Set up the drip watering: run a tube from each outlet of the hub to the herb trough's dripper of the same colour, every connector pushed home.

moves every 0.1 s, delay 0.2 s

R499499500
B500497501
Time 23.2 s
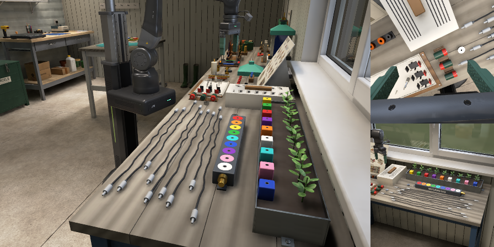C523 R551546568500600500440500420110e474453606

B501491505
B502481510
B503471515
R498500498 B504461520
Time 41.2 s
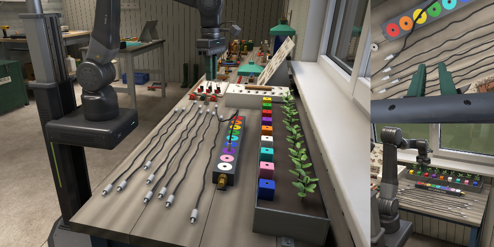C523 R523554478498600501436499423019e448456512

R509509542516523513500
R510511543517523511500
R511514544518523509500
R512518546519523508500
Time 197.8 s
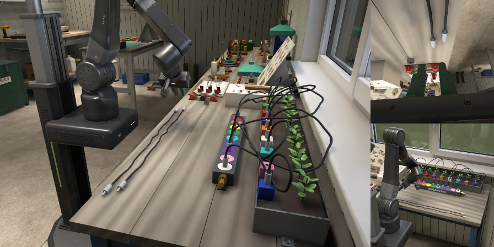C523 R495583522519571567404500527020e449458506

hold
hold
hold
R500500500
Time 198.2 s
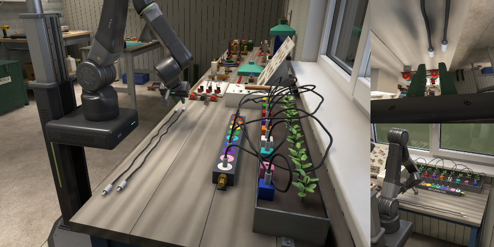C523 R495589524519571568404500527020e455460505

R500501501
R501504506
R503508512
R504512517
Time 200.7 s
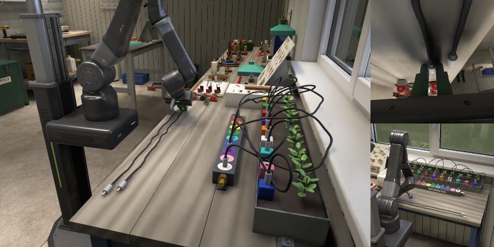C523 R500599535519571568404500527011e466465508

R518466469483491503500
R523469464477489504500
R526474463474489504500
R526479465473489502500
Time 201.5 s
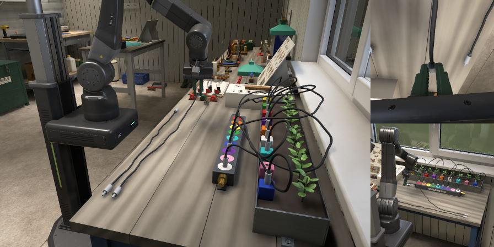C523 R515577509500598521400500502011e450457518

R522493472473488496500
R521495471473488495500
R521496469473487494500
R522498468473487493500
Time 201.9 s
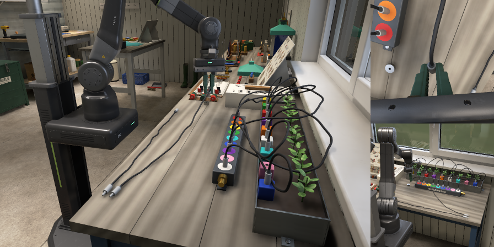C523 R525573497503598482401500485011e453458522

R523500467475488492500
R523503466477489492500
R521507466481490493500
R519513468484492494500
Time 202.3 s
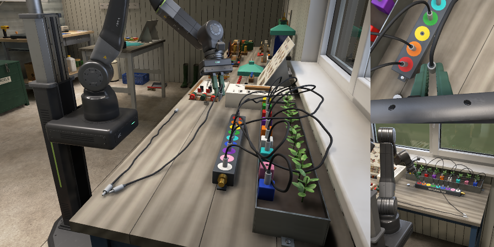C523 R534572483517584449405501468011e459461521

R515520472490494496500
R511526477495497498500
R506527485498499499500
R502523493
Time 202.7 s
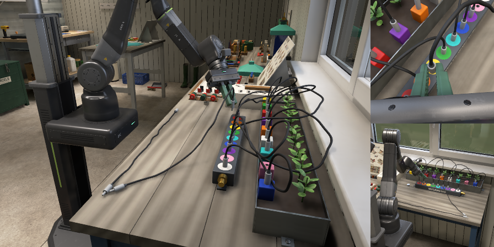C523 R542578470529572436409500459011e470467515

R499514499
hold
hold
hold
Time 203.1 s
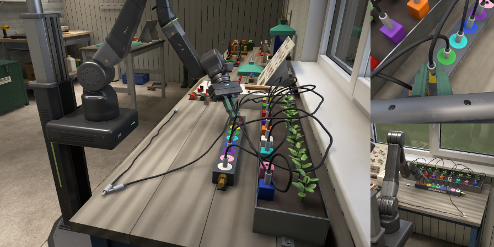C523 R543586467529571435409500459011e475471513

hold
hold
R499499499
hold
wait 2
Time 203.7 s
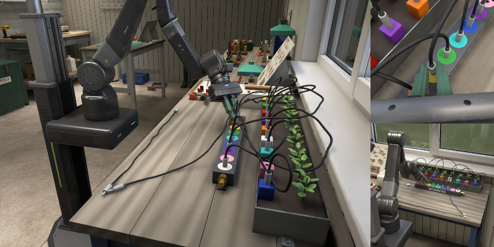C523 R543586467529571435409500459011e475470513

R499502500
R499505500
R499507500
R499507500
R499509500
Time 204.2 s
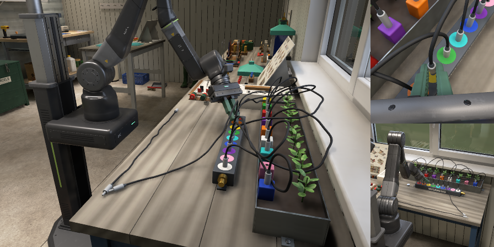C523 R543588467529571435409500459011e476472512

R499512500
R499516500
R499518500
R499516500502499501500
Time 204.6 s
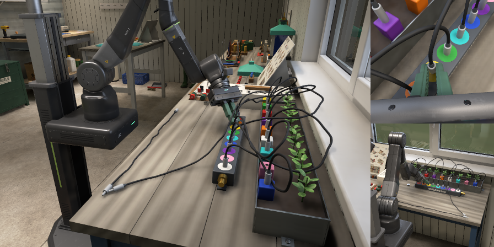C523 R543590467530569434409500459011e479474512

hold
R499509500
R499504500
R499501500
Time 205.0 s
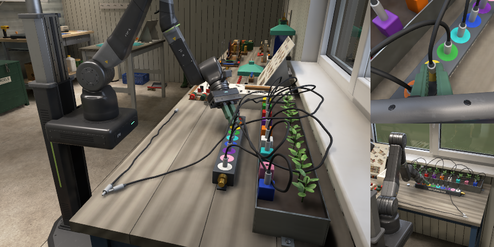C523 R543591467531568434409500458011e480474511

R499498500
R499497500
hold
hold
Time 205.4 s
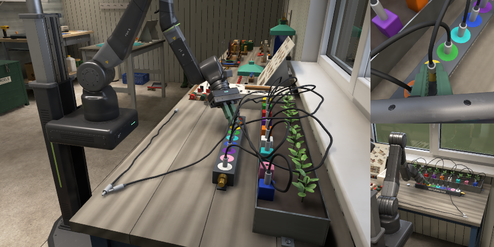C523 R544591467530570435409500458011e478473511

R499497501500500500510
R499497501500500500508
hold
hold
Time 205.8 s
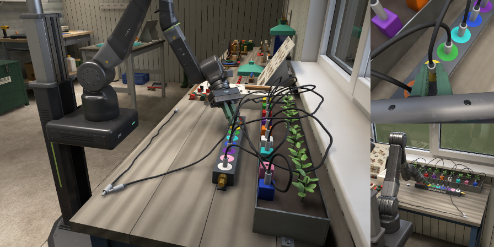C523 R544591467529571436409500458011e478473511

hold
hold
R497495503
R493486510
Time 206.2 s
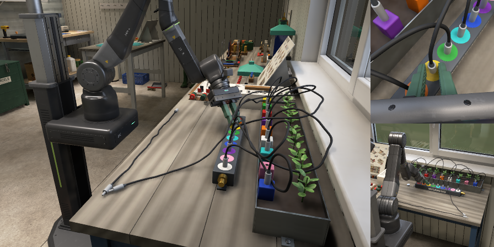C523 R544591467530571436409500458019e478473512

R490475516
R488464519
R485457515503497501500
R483453508506493503500
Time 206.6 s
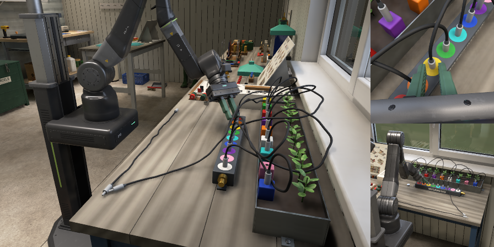C523 R541583471530571436409500458019e470467517

R482456498508490505500
R482464490509489506500
R483473485508490506500
R484479482508490506500
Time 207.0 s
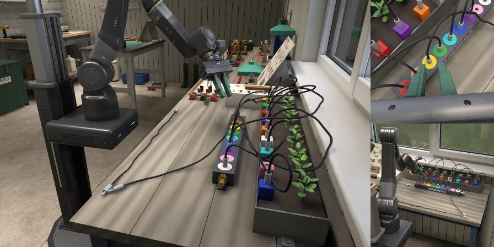C523 R534565474533578446414500448019e448456517

R483485480507490506500
R483488479507490507500
R484490478507489508500
R484492477508488508500
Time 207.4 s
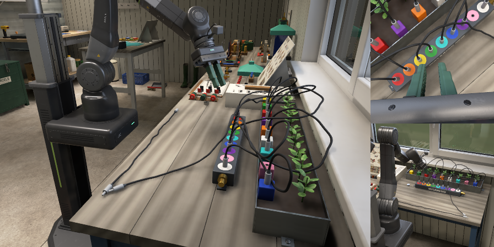C523 R527557466533586461423500436019e437453515

R482494475508487510500
R480494473509485512500
R478496470509482514500
R476498467510480515500
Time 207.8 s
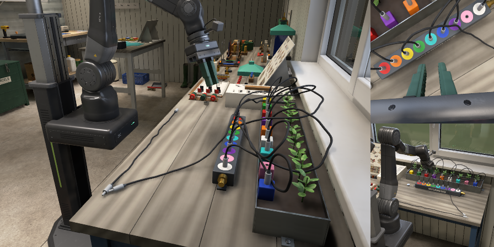C523 R520554456527594477436500423019e436453511

R475501466509479517500
R475502466508479519500
R475504468506479520500
R474506468504479520500
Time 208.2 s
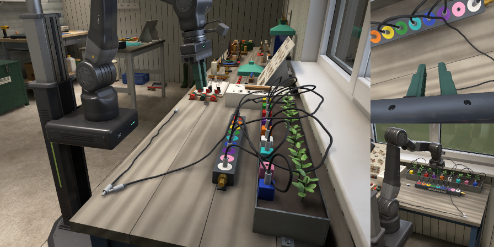C523 R509553442509600497461500408019e444457500

R472508469503479520500
R471509470502479520500
R470511471500479520500
R469514471498478520500
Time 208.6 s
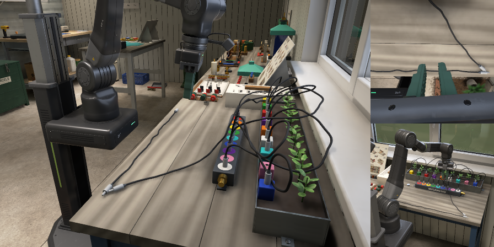C523 R498556428480598502490500400019e454463489

R466519470496478520500
R464524469495479520500
R463530471494480519500
R464536473493481516500
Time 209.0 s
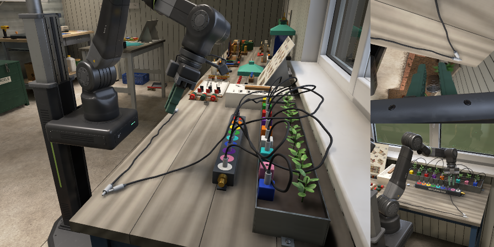C523 R484563415453588490522501402019e460469482

R469539478493484513500
R476538484494488509500
R483535491496492506500
R488529495
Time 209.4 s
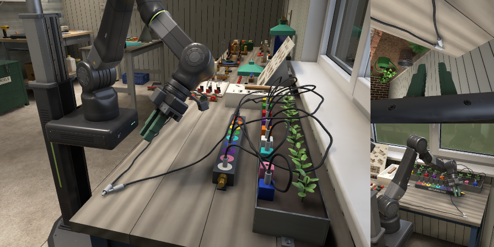C523 R470578404440574470545501411019e464475475

R493520497
R496509499
hold
hold
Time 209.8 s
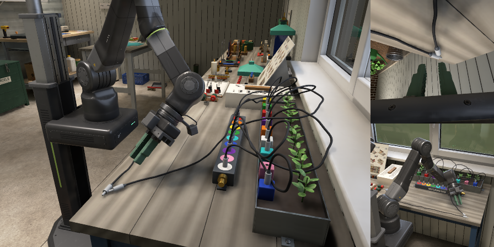C523 R466589402438571466549501413019e466479470

hold
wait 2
R500499502
R500499502499500500500
R500499502
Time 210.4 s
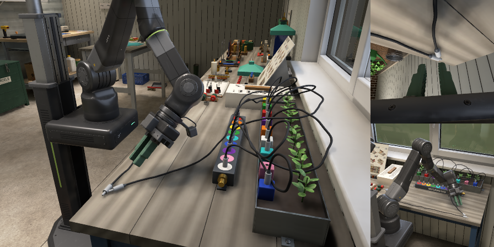C523 R466589402439571466549500413019e466479470

hold
hold
R494503497500498500500
R489507492500495500500
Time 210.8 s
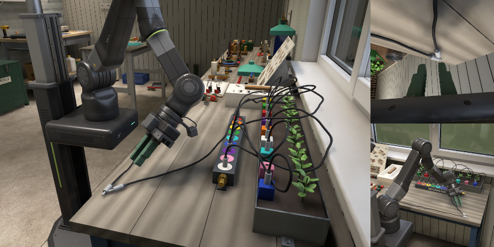C523 R466589402439571465549500413019e467479470

R485511488500493500500
R485514486500492500500
R486516487500494500500
R488516489
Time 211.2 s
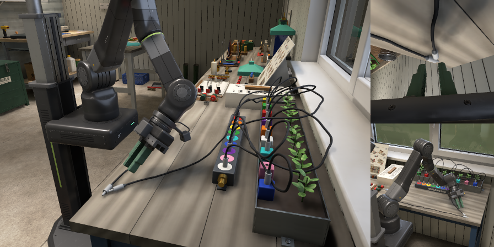C523 R461594397442571460557500418019e464480466

R490515492
R493513495
R496509499
R498505501
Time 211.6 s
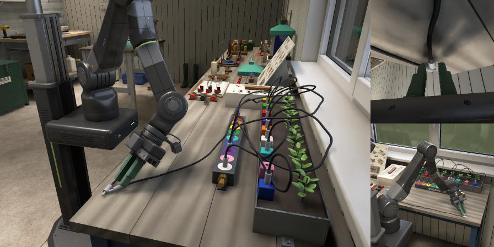C523 R457601393443571459559500419019e464484461

R499501501
hold
R499500501500499500481
hold
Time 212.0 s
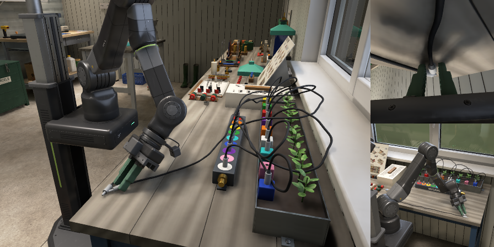C523 R457602393443571458559500419019e464485460

hold
hold
R499500501
hold
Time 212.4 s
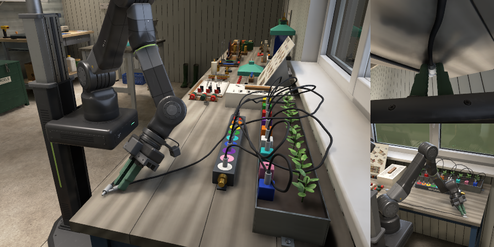C523 R457602393443571458560500420012e464485460

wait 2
R502488503
R505476506
R511463511
R516457515501500499500
R523452520502500497500
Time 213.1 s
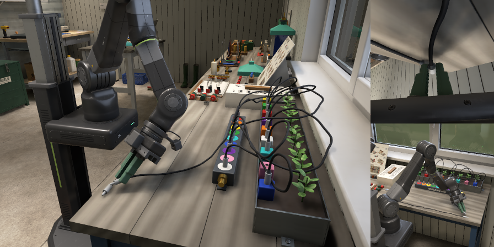C523 R459594395443571458560500420012e463480466

R527451525504501495500
R531452528505501493500
R532454529506500492500
R534455530507500491500
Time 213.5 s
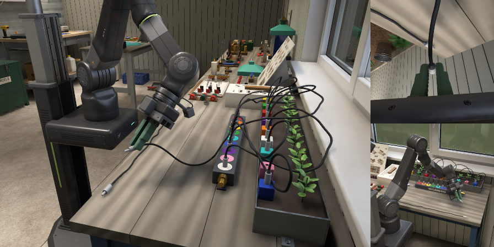C523 R471574404448576462559500419012e458469480

R535457532508500490500
R536459533508500490500
R537460534509500489500
R538462535510500488500
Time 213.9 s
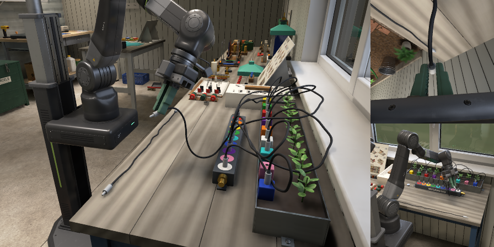C523 R486555417460586470560500420012e452462492

R538463536510500487500
R538466537510500486500
R539467537511500486500
R539470538511500486500
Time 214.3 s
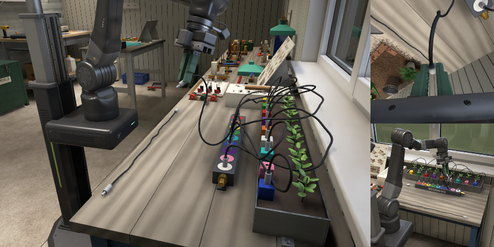C523 R503540432477596482560500420012e448459499

R540473539511500486500
R540476540512500485500
R540478540512500485500
R541481541511500485500
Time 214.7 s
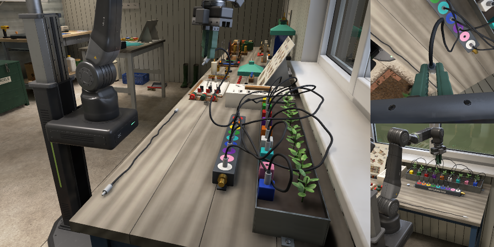C523 R520528448497600498560500420012e447457503

R541484542511500486500
R541487542512500486500
R541491542512500486500
R541495542511500486500
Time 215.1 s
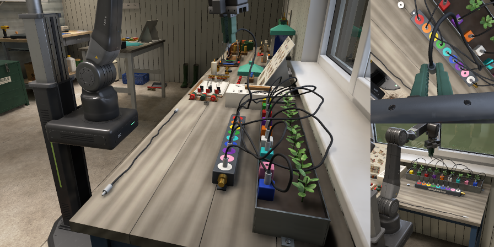C523 R538521466518597514561500421012e448457506

R541499543510501487500
R541503543510501487500
R541507543510501488500
R540514542509500488500
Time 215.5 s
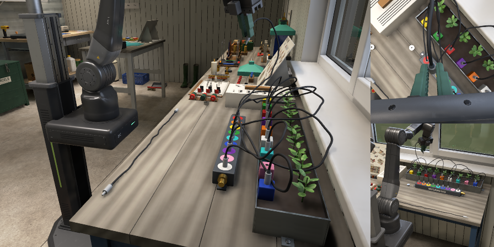C523 R556520484536589528561500421012e451458508

R539521540508500489500
R535532536508501490500
R531541532507501491500
R524550524506501493500
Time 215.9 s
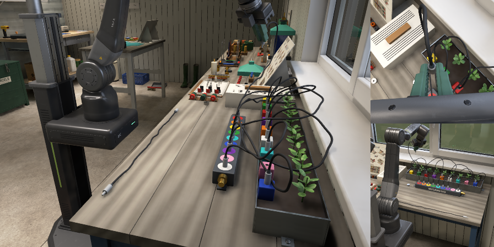C523 R573528501549579538562500421012e458461511

R517557516505500494500
R511560509503500496500
R506558505
R502551503
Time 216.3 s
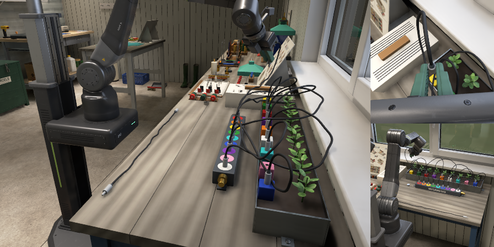C523 R581550509555571543562500421012e469467510

R500543502500501500500
R499534500
R499525500
R499514500
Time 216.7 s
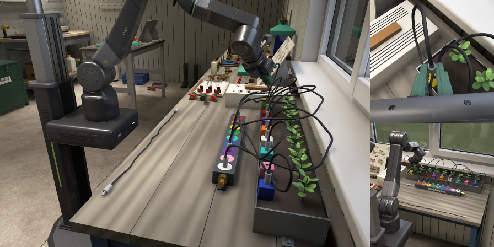C523 R582569510556571543561500421012e477472509

hold
hold
hold
hold
hold
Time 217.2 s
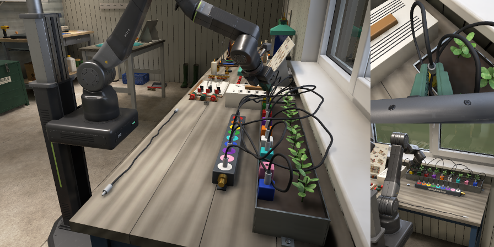C523 R582573510556571543561500421012e479474508

R499499499
hold
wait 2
R499502500
R498505499
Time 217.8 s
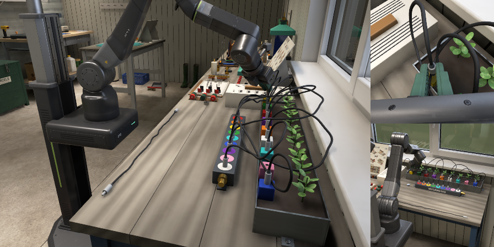C523 R582573509556571543561500421012e479474508

R498506499
R499506500
R499508501
R499510500
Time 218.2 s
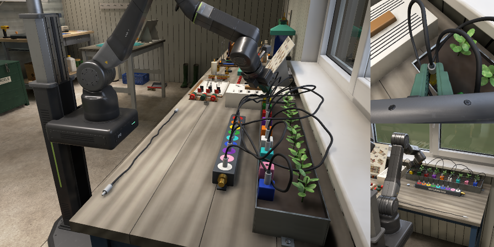C523 R582576509556571543561500421012e480475508

R499513500
R500516500
R500518501
R500522501
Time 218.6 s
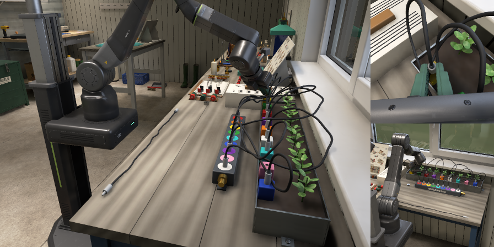C523 R582577509557569544561500421012e481476507

R500523501
R499520500
R499512501
R499506501
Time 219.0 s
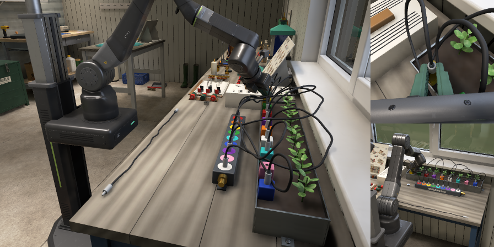C523 R582578509558568544561499421012e482476506

R499501501
R499498500
R499497500
hold
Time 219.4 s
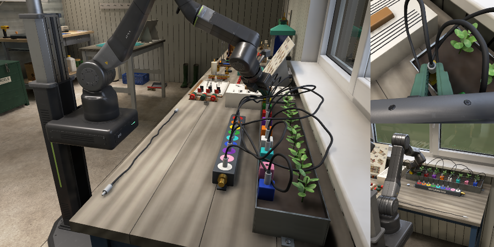C523 R582579509556571543561500421012e481476507

hold
R499503500
R499509500
R499514500
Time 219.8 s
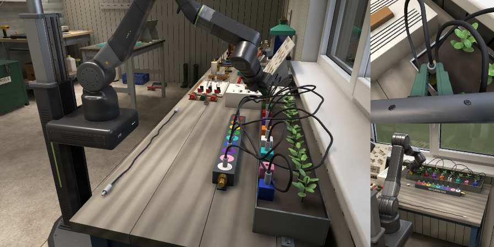C523 R582579509556571543561500421012e481476507

R499518500
R499519500
hold
R499514500
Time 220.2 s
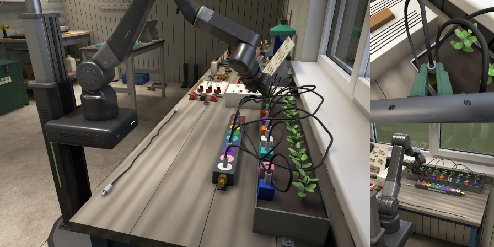C523 R582579509558568544561499421012e482477506

R499508501
R499504501
R499501501
R499500500
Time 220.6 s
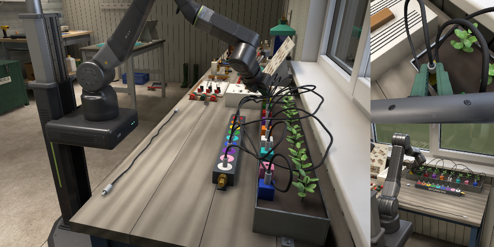C523 R582579509557570543561500421012e481476507

hold
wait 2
R499499500500500500510
hold
hold
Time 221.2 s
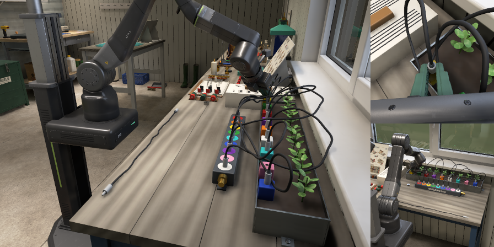C523 R582579509556571543561500421012e481476507

hold
hold
hold
hold
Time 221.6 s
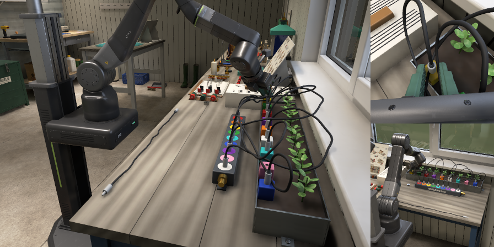C523 R582578509556571543561500421022e481476507

R499497501
R499496501
hold
R499498500
R499499500500500500479
hold
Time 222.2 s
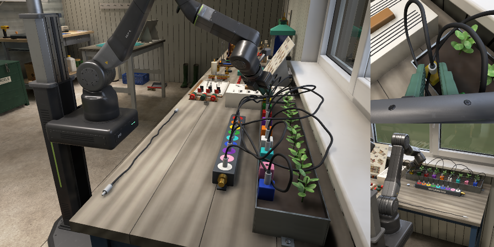C523 R582577509556571543561500421022e481476507

hold
hold
hold
hold
hold
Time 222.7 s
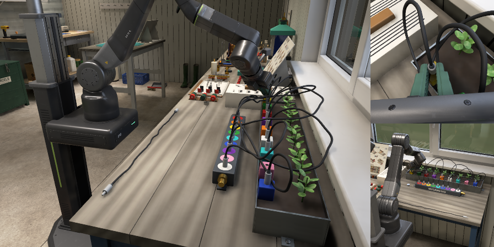C523 R582577509556571543561500421012e481476507

hold
R499505500
R499511500
R499517500
R499522500
R499524500
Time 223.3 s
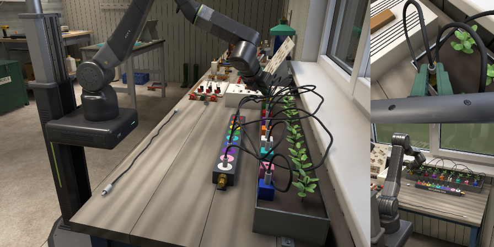C523 R582578509558569544561499421012e481476507

R499522500
R499513501
R499506501
R499500501
